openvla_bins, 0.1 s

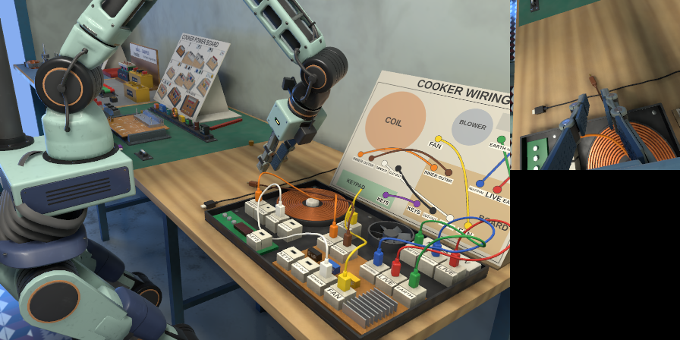R 35 -16 1030, -32 58 75, 83 -21 51, 25. Base. Camera 1257, 0 -93 -38

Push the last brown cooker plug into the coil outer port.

126 128 130 129 125 128 46 128 128 128
